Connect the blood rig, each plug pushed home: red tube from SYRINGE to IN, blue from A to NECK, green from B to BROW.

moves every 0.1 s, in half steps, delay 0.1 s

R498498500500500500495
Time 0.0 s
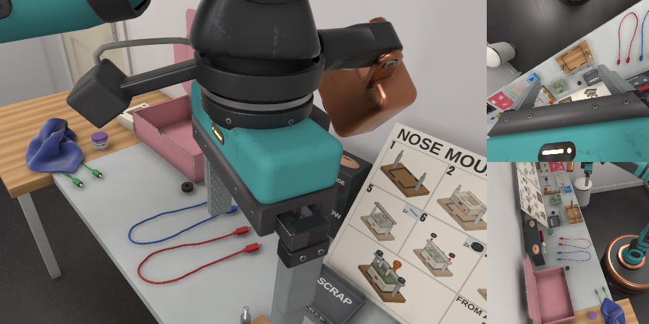C534 R507555298500600500458500591110

R497504508
R498512522502500498487
R498530548503500494500
R500550574505500490487
R500568596505500488500
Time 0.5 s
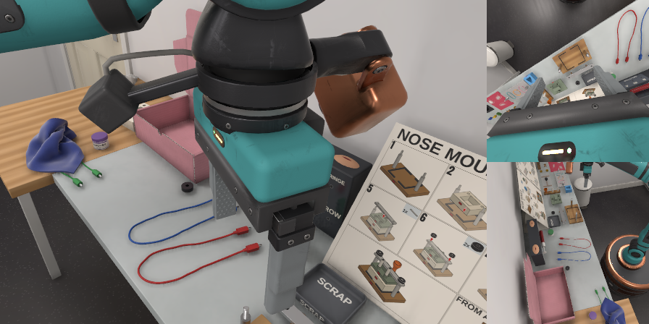C534 R507559304502600501458500591081

R501576610507500485487
R502580614507502485500
R502580614507502485487
R502582612507500485500
R504584612509500485492
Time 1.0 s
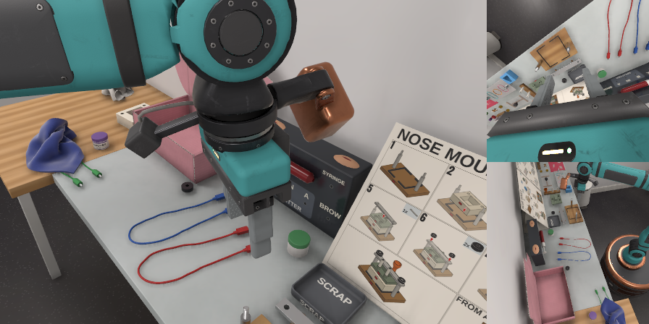C534 R508576327512599505459501591055

R503588610509500485500
R503590608509500485494
R501592604507500485500
R501594602507500487494
R501598600507500487500
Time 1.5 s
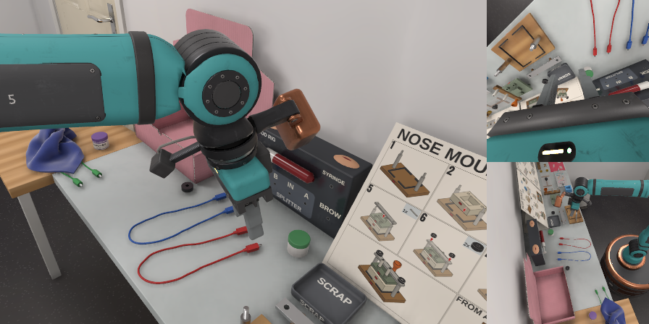C534 R509595350522597509459501591035

R502602598507500489494
R502602594507500487500
R502600590505500490500
R501586576505500490500
R501564558
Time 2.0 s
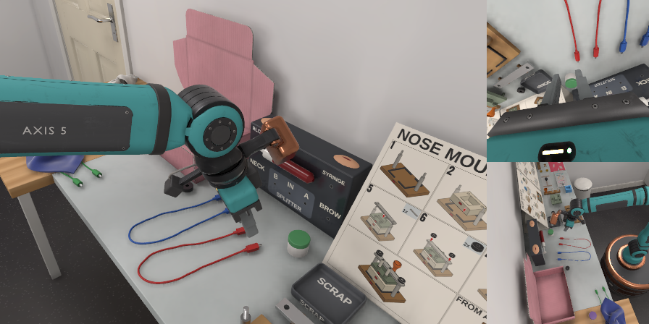C534 R510617369529595513459500591029

R499538534504500496500
R499518516502500498497
R499506506
hold
hold
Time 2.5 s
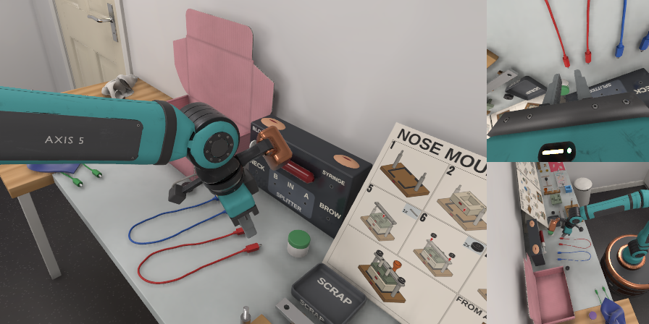C534 R510622374531594514459500591026

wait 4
R498496498
hold
hold
R498496498
hold
hold
hold
R500508498
R504522500
R508542501500502500500
R510556503
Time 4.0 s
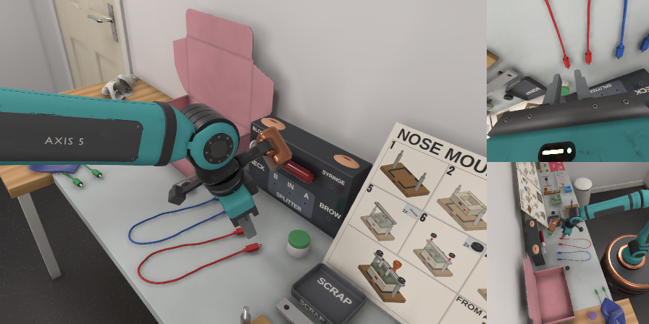C534 R510624374531594514459500591026

R510556503
R506550501
R506540499
R504530500
R502518500
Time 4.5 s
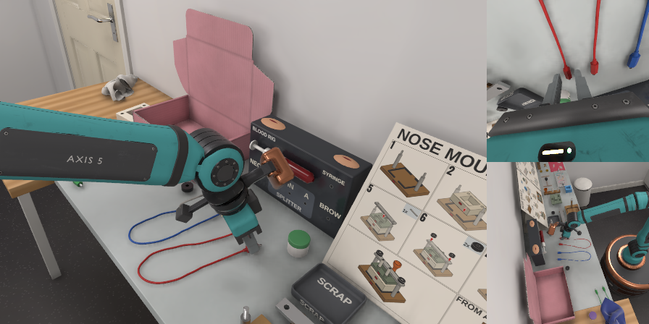C534 R512635374531594513460500592026

hold
hold
hold
R498498500500500500474
hold
hold
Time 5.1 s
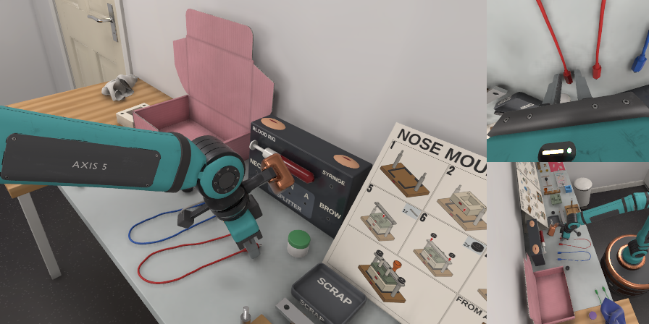C534 R513637375531594513460500592016

R500496498
hold
hold
hold
R500482500
R502460500
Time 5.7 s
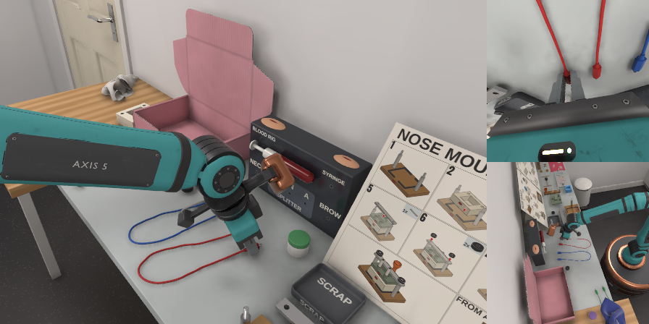C534 R513637374531594513460500592012

R506424499
R510392501
R518370500502498500500
R526366502500494500500
R550392502500482500500
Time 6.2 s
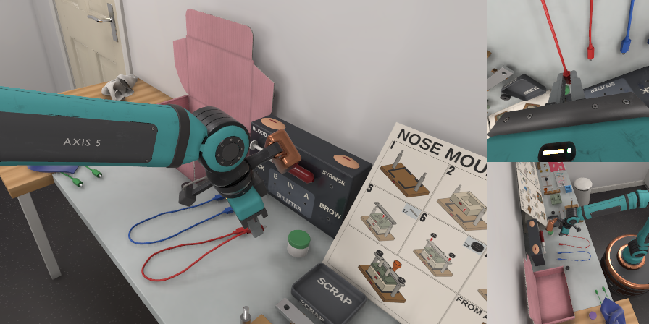C534 R515618375531594514459500591012

R572424502500468500500
R589458502500458500500
R590478500500456500500
R572490500500464500500
R552494500502474498500
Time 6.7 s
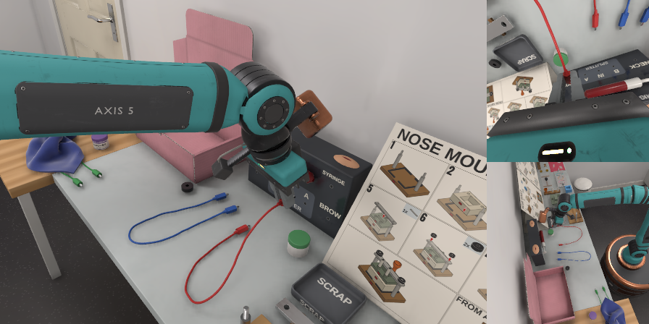C534 R530605375526594521438500579012

R526496500
R510496499500494498500
R502496498500498500500
hold
hold
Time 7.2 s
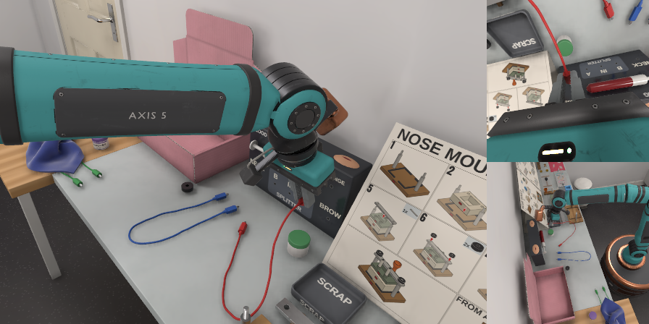C534 R536605375525594523432500573012

hold
hold
R507502507
R518508519500502500500
R533510531
R541512539500502500500
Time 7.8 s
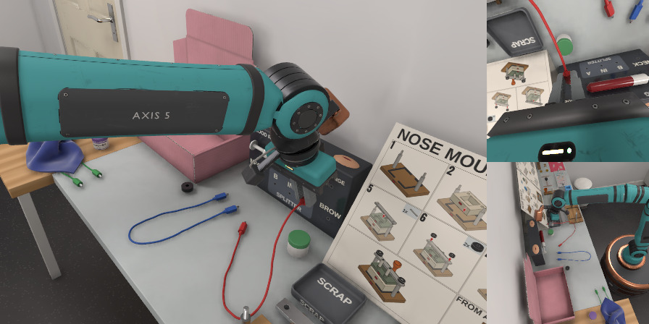C534 R537606377525594523432500573012

R539506537
R533504531
R520498518
hold
hold
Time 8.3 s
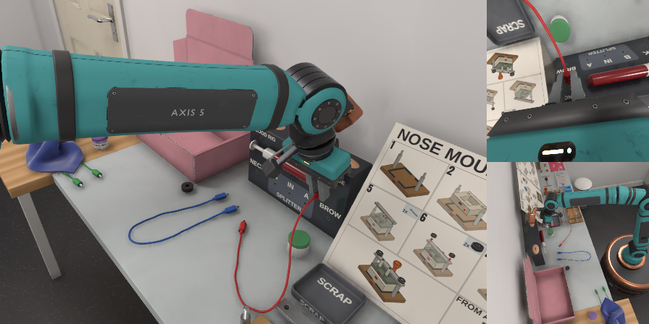C534 R545608384525594523432500574012

R498496500
hold
hold
hold
R502496502
R508496505
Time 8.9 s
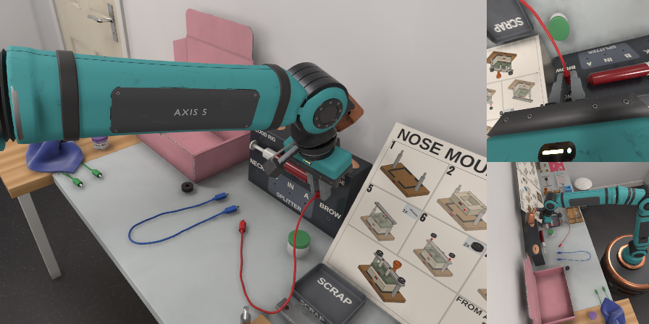C534 R545608384525594523432500574012

R513496509
R513498511
R513498513
R513498513
R513498513
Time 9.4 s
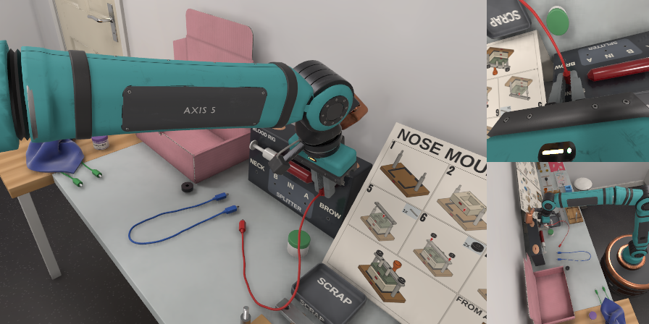C534 R548607386525594523432500574012

R515498513
R511498511
hold
hold
R504498504
R502498502
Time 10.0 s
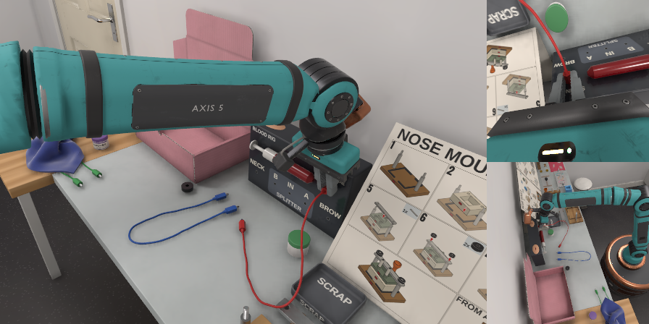C534 R548607387524595522432500574012

R500498500
R498498498
hold
hold
hold
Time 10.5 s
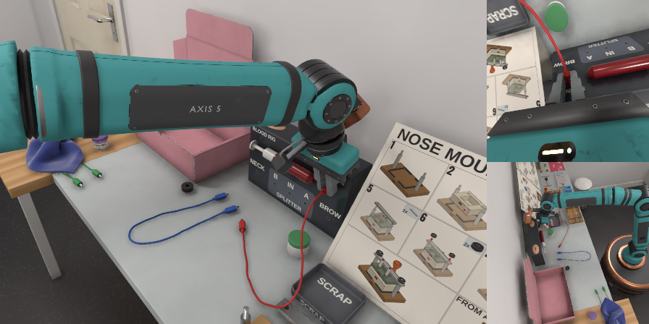C534 R548607387525594523432500574012

R498498498500500500514
R498498498500500500513
hold
hold
R496488496
R491474493
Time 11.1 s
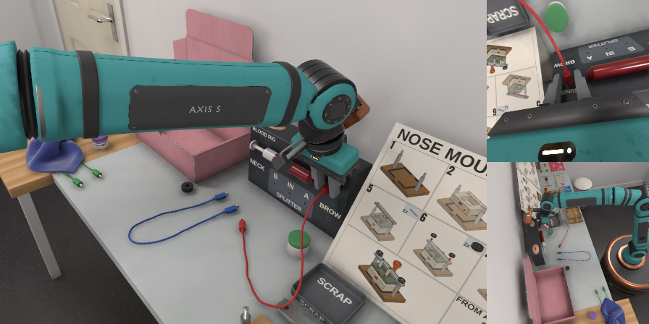C534 R548607387525594523433500574025

R479460490504496498500
R461454487508488495500
R447470489515478493500
R437498493519468490500
R436526498523464490500
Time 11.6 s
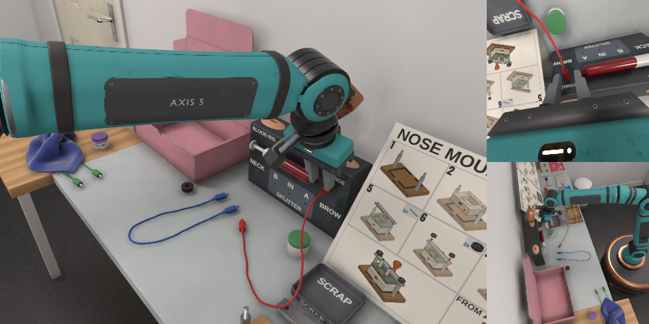C534 R542601385525592530427498568025

R436542502525462490500
R436546502525460490500
R436546502525460490500
R434544502525460490500
R432546502525462490500
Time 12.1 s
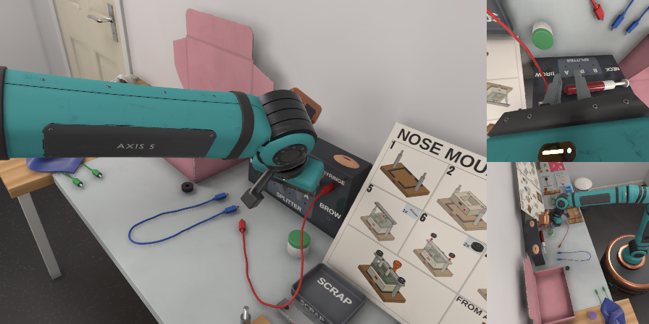C534 R529610385520583552410495544025

R432544500525462490500
R432544502525460490500
R434544502523460490503
R434544500523462490500
R440538499521466490500
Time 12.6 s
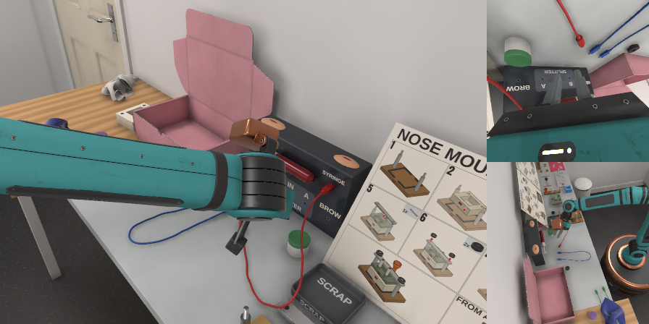C534 R515620386509571570401497516028

R452528498517474492500
R470518501512482497500
R486508499
hold
hold
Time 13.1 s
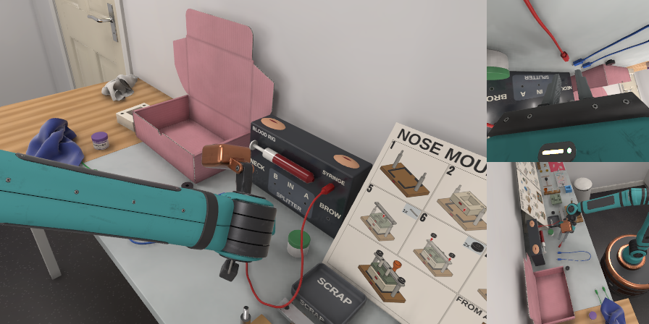C534 R507625386500563578400500501028

hold
hold
R499512506500496500500
R499526512500494498500
R500542520500492500500
R500546522500492500500
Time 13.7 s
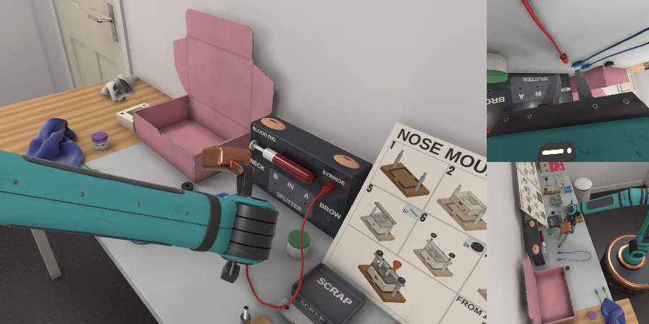C534 R507628387499563577400500498028

R498542522
R498534518
R497520510
R498510504
hold
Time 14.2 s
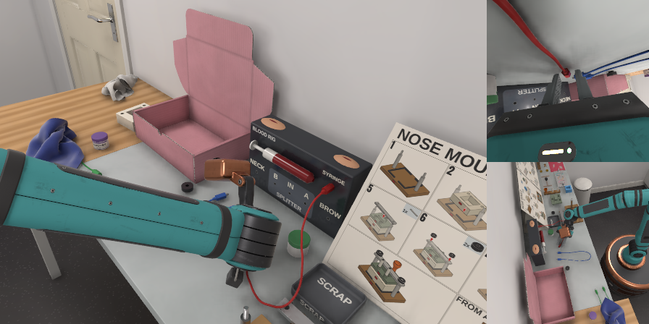C534 R507636391496563577400500495028

hold
R498498500500500500472
hold
hold
hold
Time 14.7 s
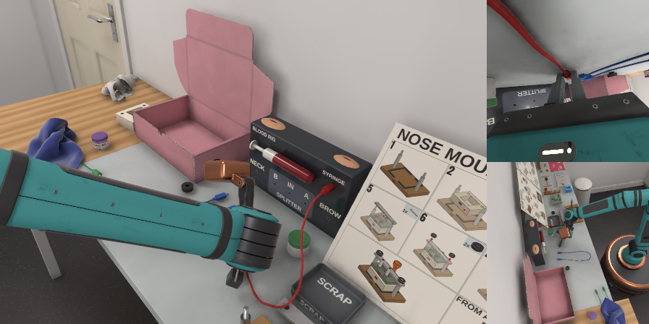C534 R507636391496563577400500495014

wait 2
R500482500
R504464502500502500500
R513444507500510498500
R519436512500522498500
R523450516500534498500
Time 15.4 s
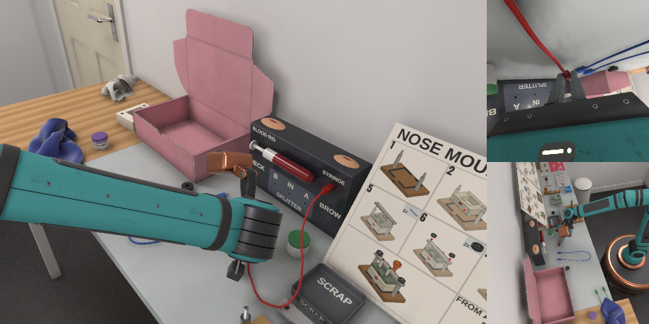C534 R509629392500563577400500500014

R525468516502542500500
R527486514502546500500
R527496512502548498500
R527498510502548498500
R525498510502548498500
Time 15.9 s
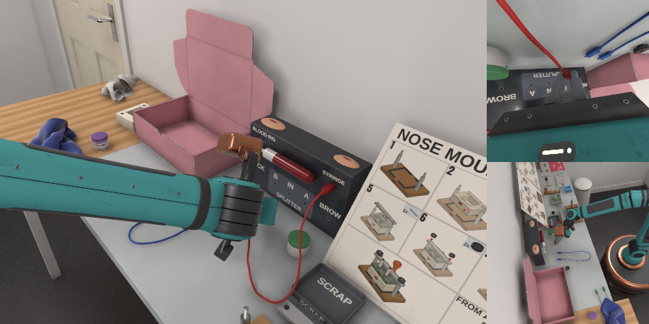C534 R515626395524563574405500531014

R527500510502548498500
R525500510500548498500
R525502510500548498500
R525500510500546498500
R531500515502542498500
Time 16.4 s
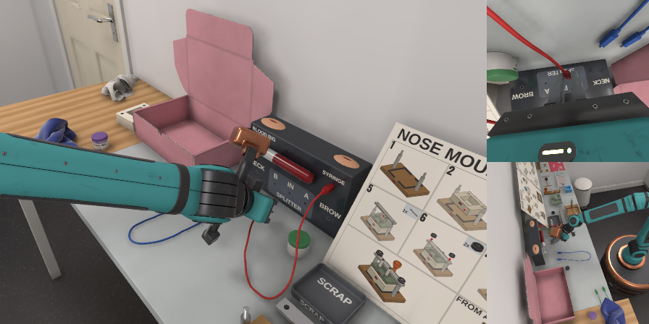C534 R521626397548563561421500562014

R536498523502536498500
R539498529502524498500
R533500529
R522498520
R509498509
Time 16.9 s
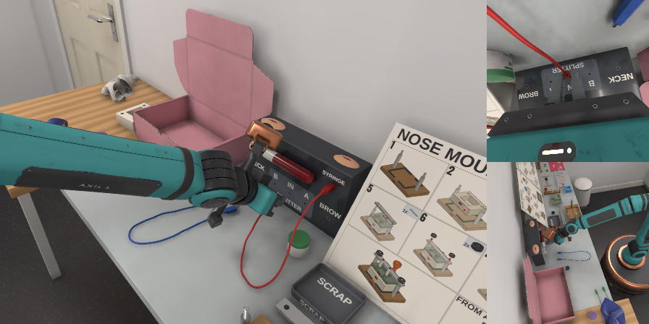C534 R528626403558562553433500574014

hold
hold
hold
R504498502
R508498505
R513498509
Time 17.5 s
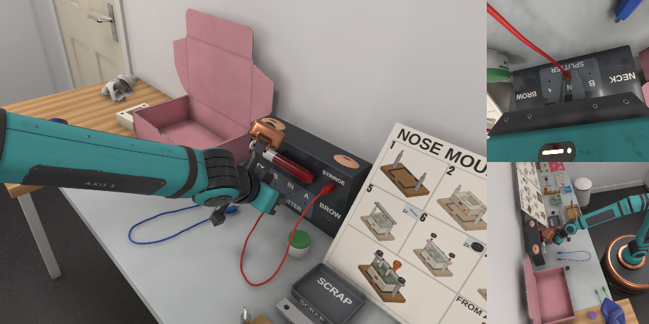C534 R529627403558562553433500574014

R513498513
R513496513
R513496513
R513496513
R513496513
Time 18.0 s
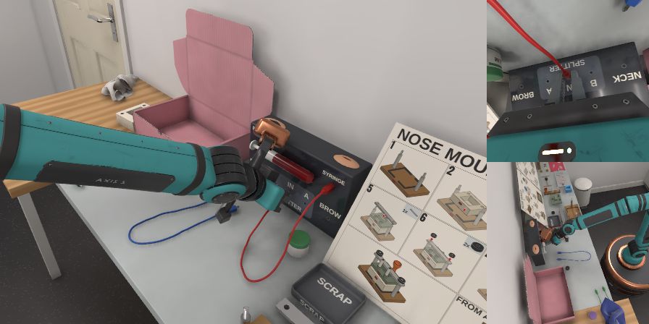C534 R531627405558562553433500574014

R513496511
hold
hold
R504496504
R502498502
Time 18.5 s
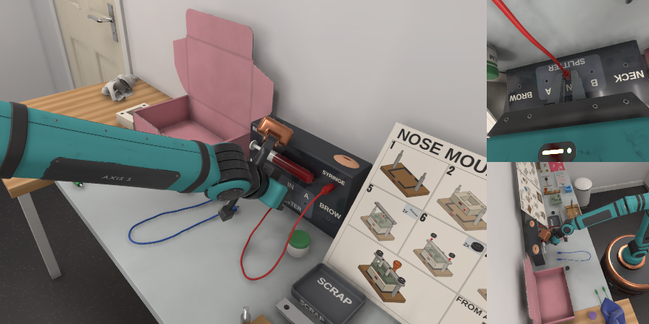C534 R532627406557563553432500574014

R498496500
R498496498
hold
R498496498
hold
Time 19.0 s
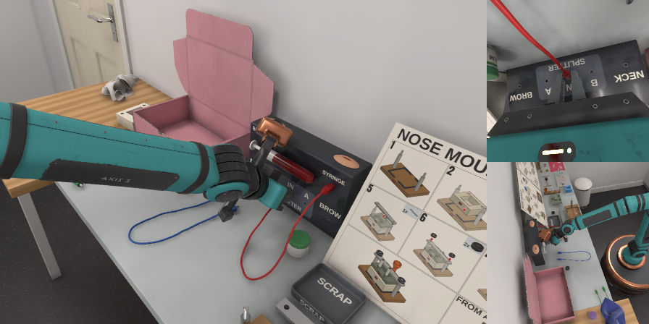C534 R532627406558562553433500574014

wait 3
R496496498
hold
hold
R496496498500500500514
R496496498500500500511
hold
hold
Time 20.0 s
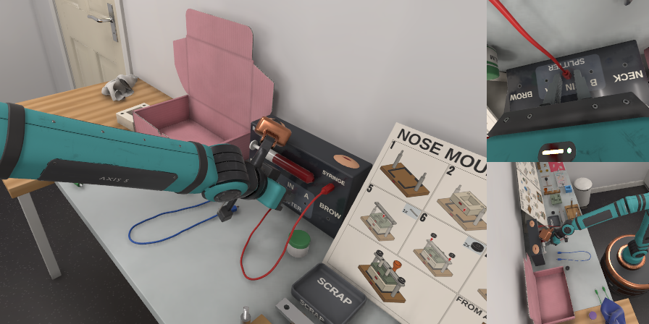C534 R532626406558562553433500574025

R495492494
R485482485
R464466475500502500500
R433452466500506500500
R413452467500510500503
R406464478498514502500
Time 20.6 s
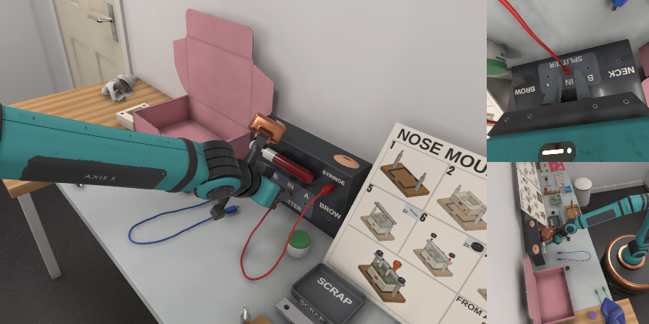C534 R525621402559562552434500575025

R411480492498516502500
R414496501498518502500
R410514502498518502500
R410530502500518502500
R424538501500514502500
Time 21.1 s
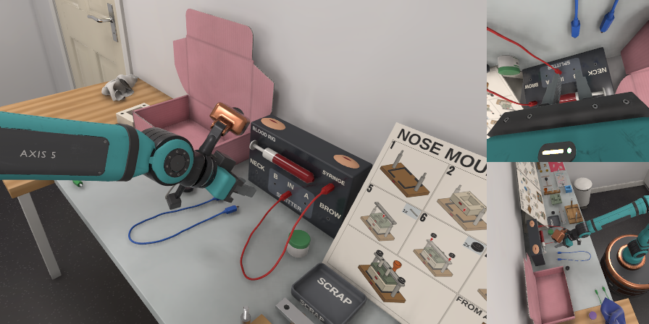C534 R506620401564563544443500582028

R444536501500510500500
R470524501
hold
R496502498500502502500
hold
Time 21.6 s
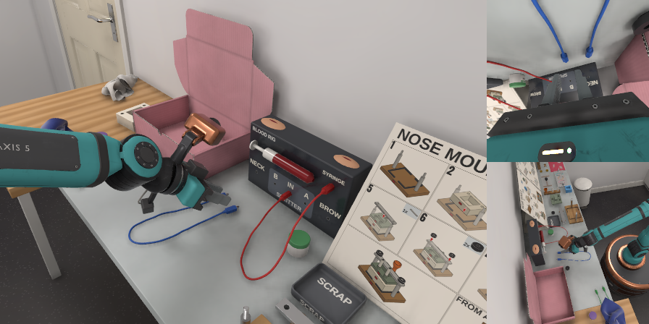C534 R497625401566563540448500585028

R498498498
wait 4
R500498498
hold
hold
R504512502
R510526505500502500500
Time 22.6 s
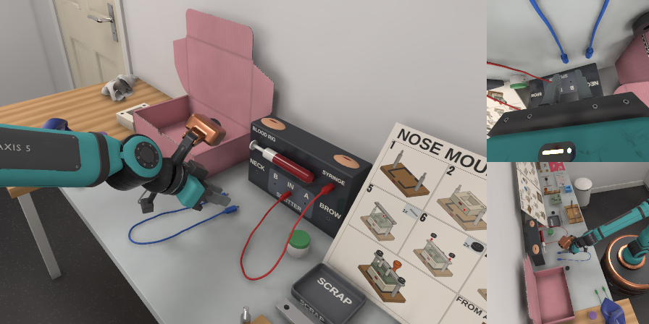C534 R497626401566564540449500586028

R517540507
R519544508500504500500
R517540507
R515534507
R508520503
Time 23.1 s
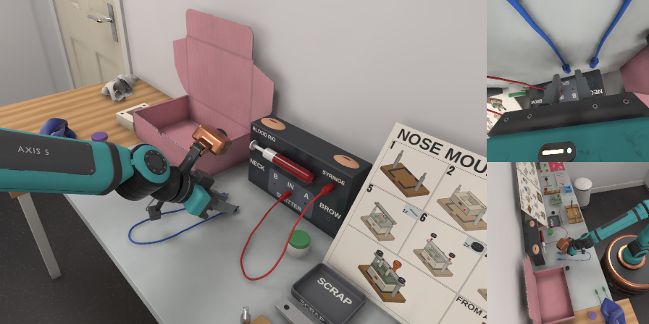C534 R501634403567564538450500587028

hold
hold
hold
R500498498500500500472
hold
